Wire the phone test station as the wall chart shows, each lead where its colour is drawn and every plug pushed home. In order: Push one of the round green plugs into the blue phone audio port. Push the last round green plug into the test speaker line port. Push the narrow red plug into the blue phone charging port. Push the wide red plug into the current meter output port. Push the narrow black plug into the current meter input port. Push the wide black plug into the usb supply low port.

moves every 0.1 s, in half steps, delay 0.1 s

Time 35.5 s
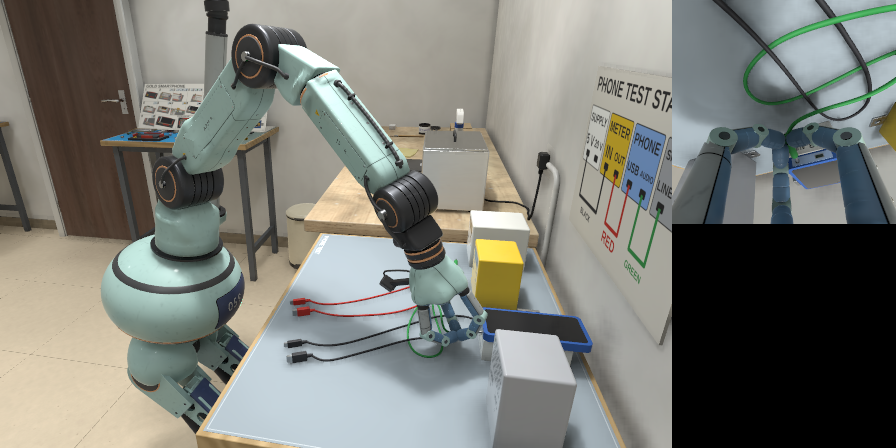C523 R551615401537592491583472549003t500492632i509507633m491501632e475507454

R500500500
hold
hold
hold
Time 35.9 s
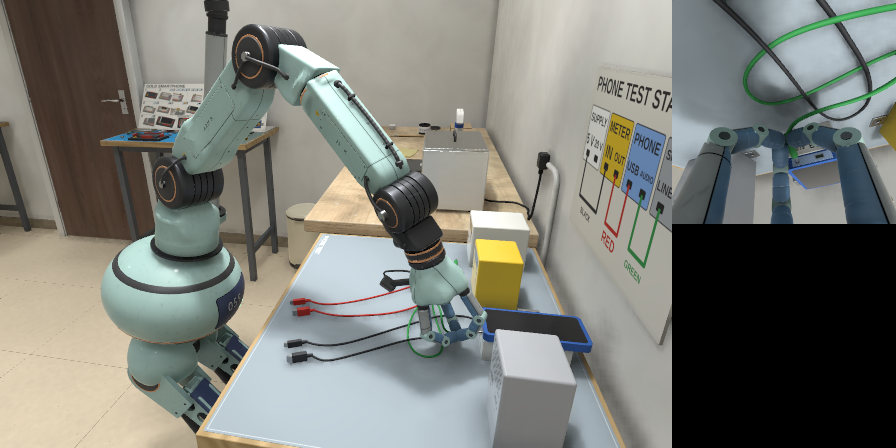C523 R551615401537592491583472549002t500492632i509507633m492500631e475507453

hold
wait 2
R500498500500498502500
R502496500503498508500
R502496500503498514500
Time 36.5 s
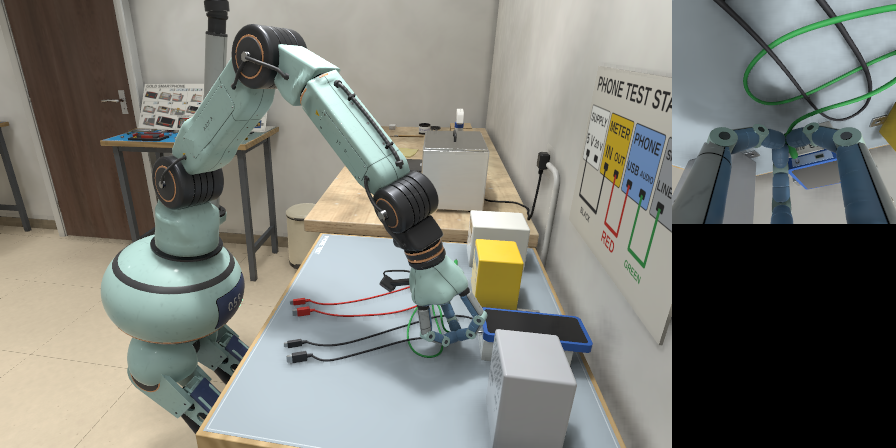C523 R551615401537593491583472549002t500492632i509507633m492500631e475507453

R502494500503498514500
R502492500503500514500
R502494500501500514500
R504494500501498514500
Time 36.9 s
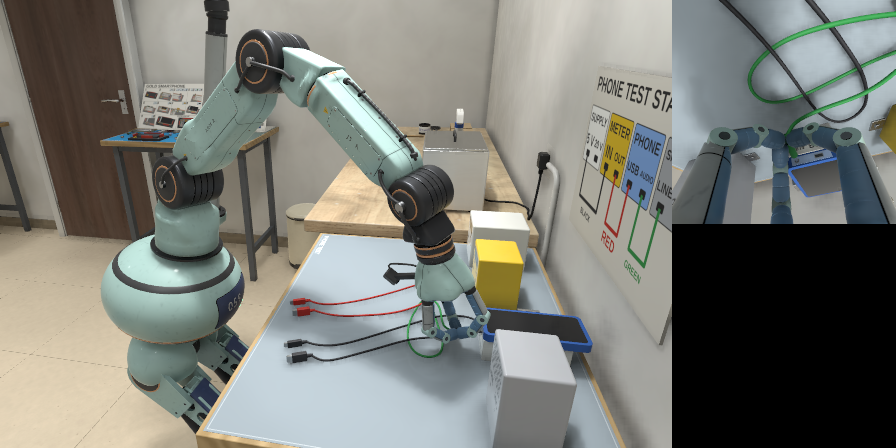C523 R551614401527596494585479549002t500492632i509507633m492500631e477509453

R506494499504498516500
R506494497503500514500
R506496497
R506498499500500500500
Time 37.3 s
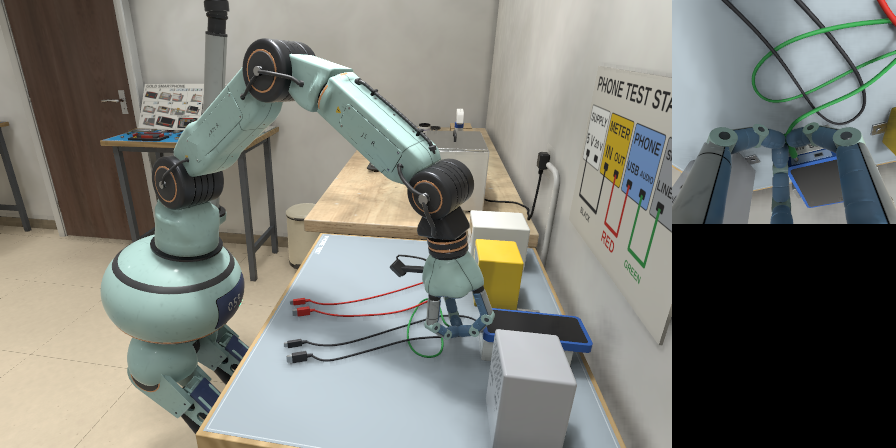C523 R551613401517599496586487550002t500492632i509506633m492500631e480513452

R506500499497498492500i487492490
R506500499497500486500
R506498499496500484500
R502498500496500484500
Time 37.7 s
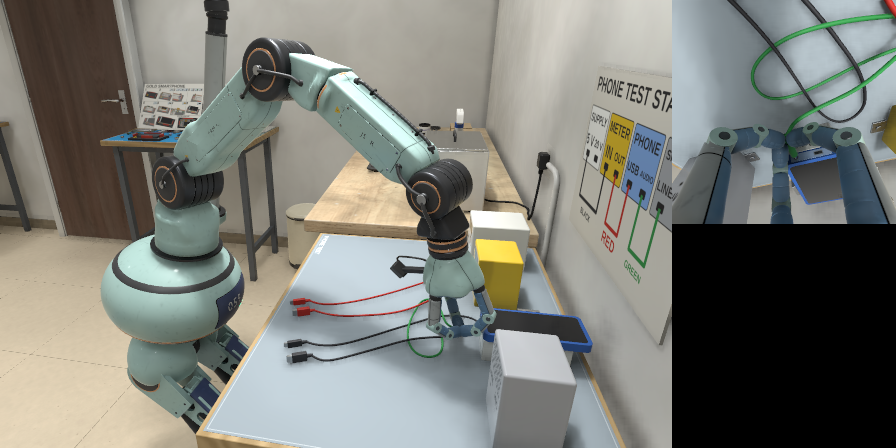C523 R552613400521598495585484550002t500492632i509506633m492500631e479511452

R502498500496500484500
R502498500497500486500
hold
hold
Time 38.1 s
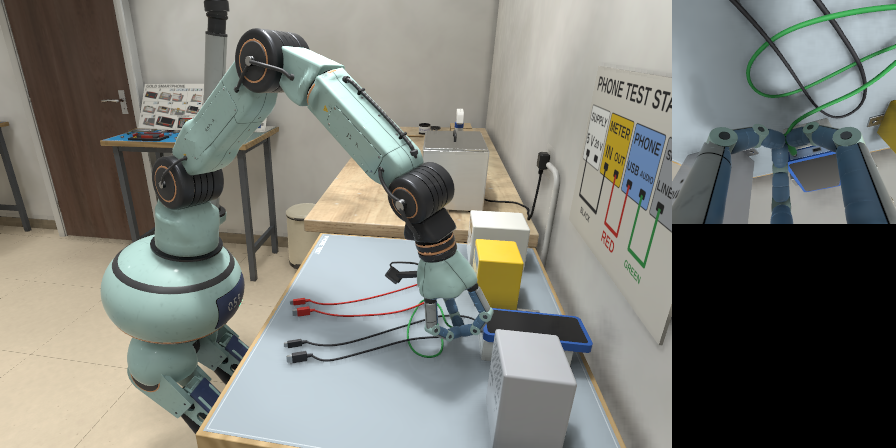C523 R552613401531595493583477551002t500492632i510506634m492500631e476508453

R504498498500500498500m512498492
R504498500499500492500t500509494i484490487m514497490
R504498500497500486500
R506498499496500484500t500509493
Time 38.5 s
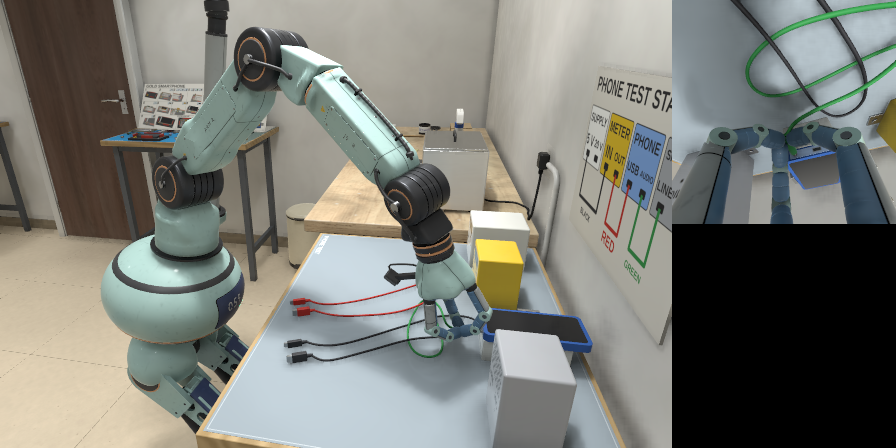C523 R552613401534594493582474551002t500492632i510506634m492499631e476507453

R506498497496500482500
R506498497496500482500
R506498497496500484500
R508498497495500488500
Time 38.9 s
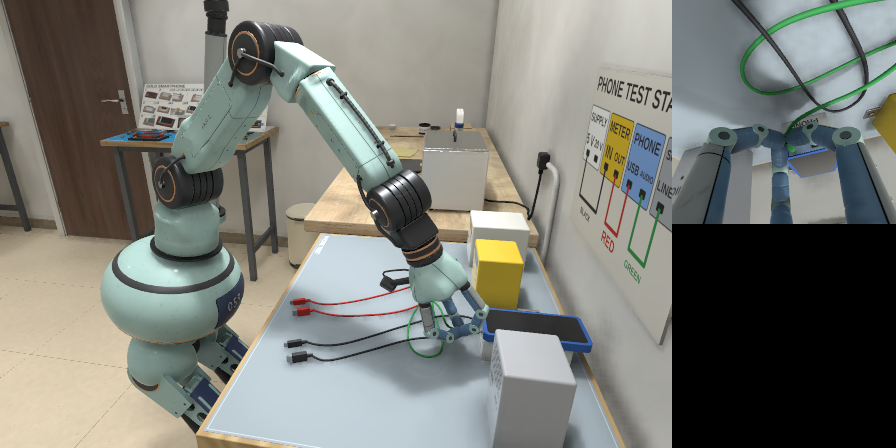C523 R552613401545589490579466551002t500492631i510506634m492499631e474505454

R510498497
R512498497
R514500495m514498490
R516500494
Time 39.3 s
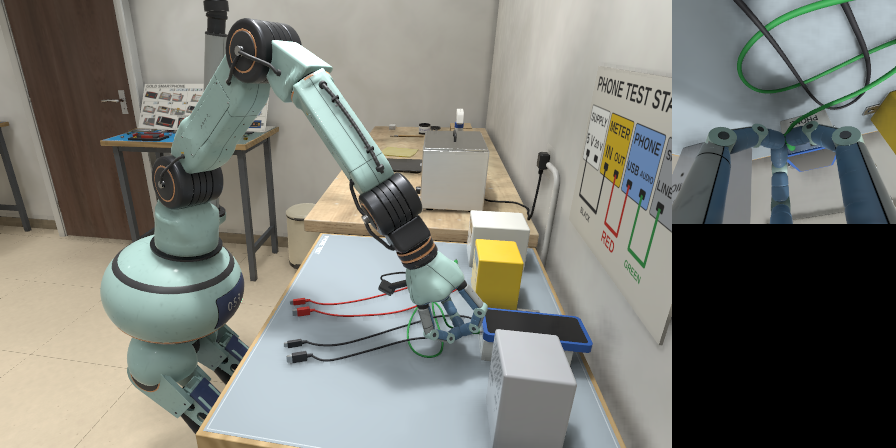C523 R553613401549587489577463552003t500492631i510505634m492498631e473505454

R517498492
R519498492
R520500494500502498500
Rt500511493
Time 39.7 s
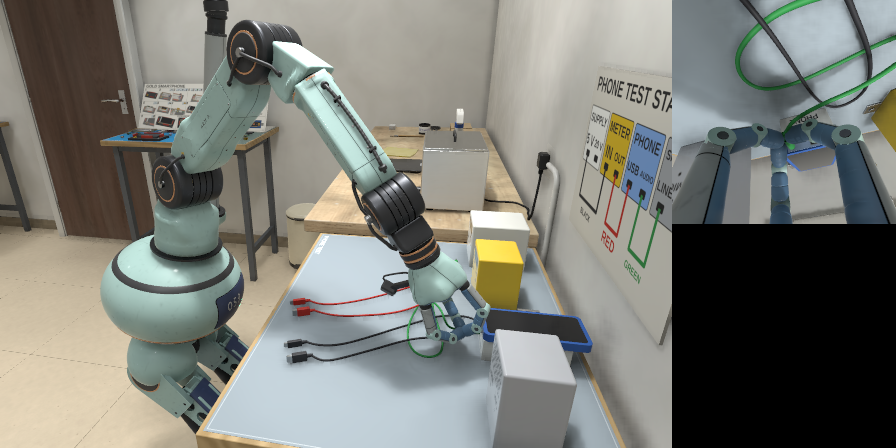C523 R554612400549587489577463552004t500491632i512503633m492498631e474505454

Ri481494487
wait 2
Ri480493486m516497489
R518500498t500512492i479493485
R520500500m516497488
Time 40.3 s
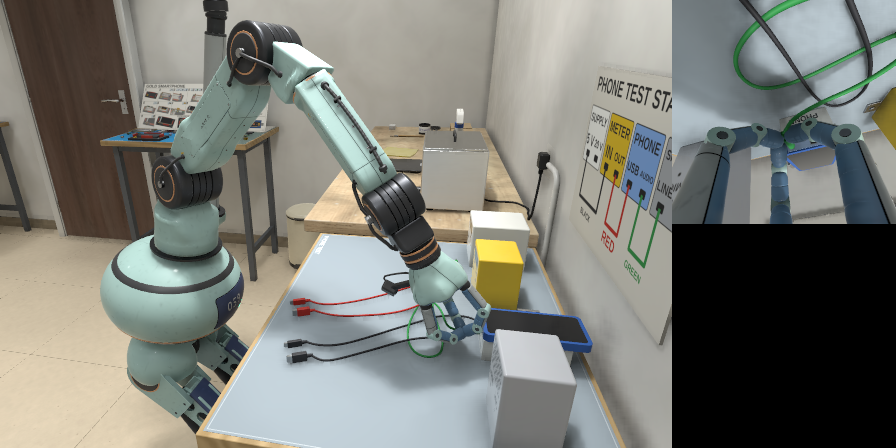C523 R554612400549586489577463552004t500491632i512502633m492498631e474505454

R522500498
hold
R504502500500500500500
R504504500
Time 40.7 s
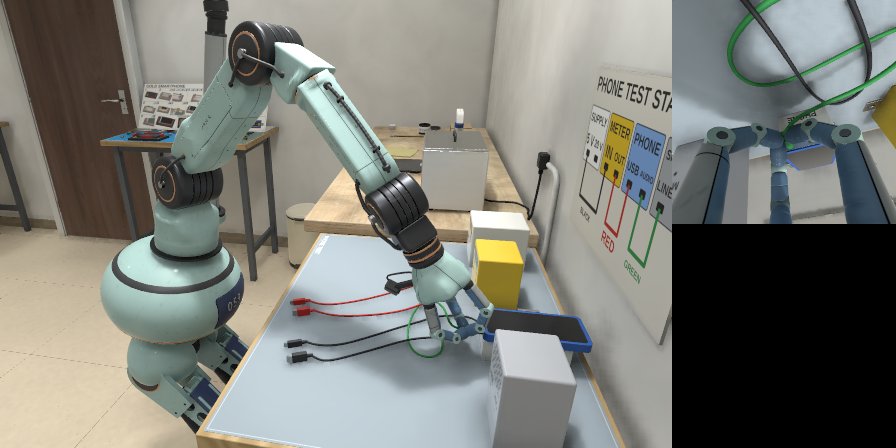C523 R555612400549586489577463552004t500491632i512502633m492498631e474506454

hold
hold
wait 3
R504504500t500515489i477490481m519496484
R502502500m519495484
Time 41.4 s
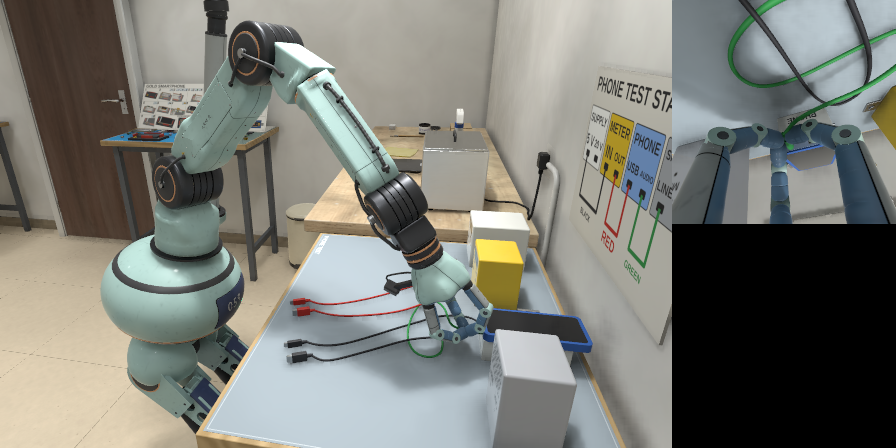C523 R555612400549586489577463552004t500491632i512503633m492498631e474505454

R502502500t500509493i483493487m514498489
Rt500498498i495500495m502505497
Rt500490501i504505499m493510501
Rt500489502i505506500m492510502
Ri506506501m493511503
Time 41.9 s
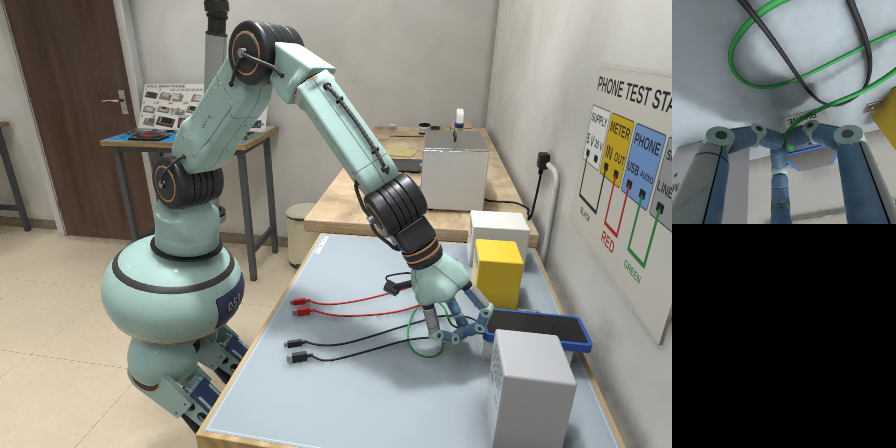C523 R555613400549586489577463552007t500489631i512505631m490500630e474505454

Rt500497501m495508502
Ri501501500
Ri499499500
Rm501500500
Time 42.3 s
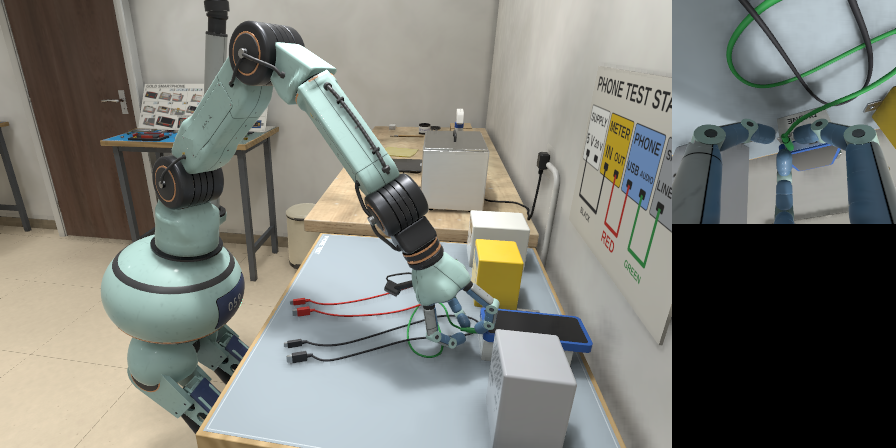C523 R555613400549586489577463552024t500481633i517510632m482511633e474505454

Rm502498499
Rm502497499
Rm502497499
R498498500
R490484503m502499500
R482466506
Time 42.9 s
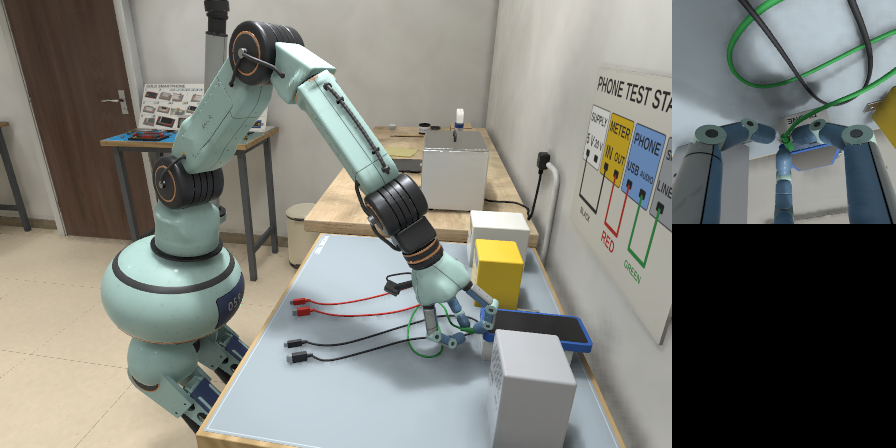C523 R555613400549586489577463552021t500481633i516509632m484509632e474505454

R479458512500498502500t500503498i496498498m503498498
R478456522498494504500t500501499i499500500m500501500
R483458552497484510500t500501500m499501501
R488462584498472518500m499501501
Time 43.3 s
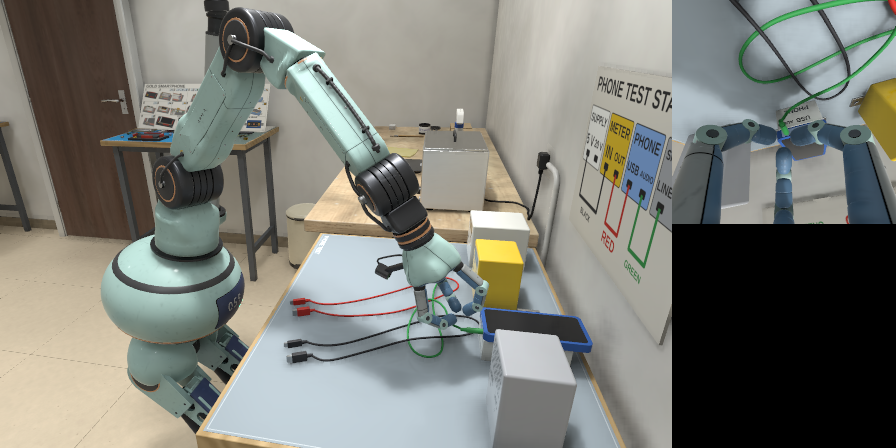C523 R551604403548587489576464554017t500483632i514508632m486508631e469499458

R502472602496466522500i501500501
R513482613497462526500
R523492616495460529500
R530498618495458529500
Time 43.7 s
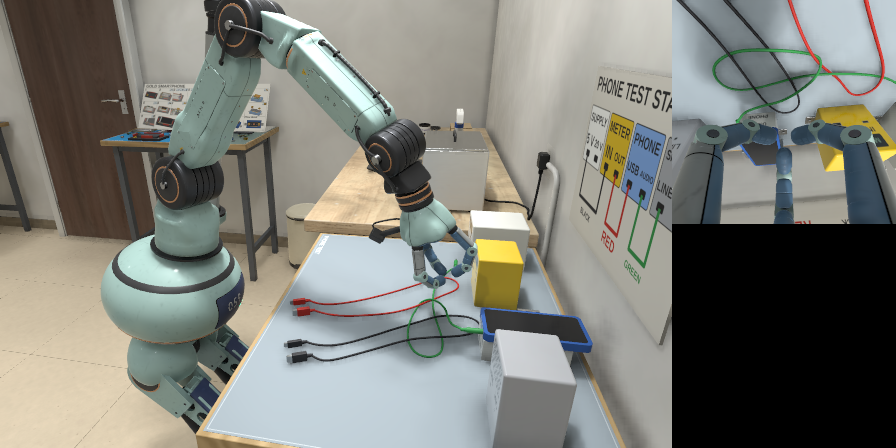C523 R550598421539592495568475569019t500483633i515509632m485509633e466494468

R531502615497460526500
R531506614497460526500
R529524612497462526500
R528546602496464522500
